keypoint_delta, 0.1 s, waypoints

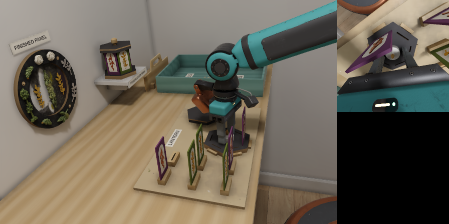R 119 472 719, 0 100 -1, -59 0 -81, 50. Camera 512, -5 46 88, 99 11 0

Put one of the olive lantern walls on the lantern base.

R491437490509501494491501509
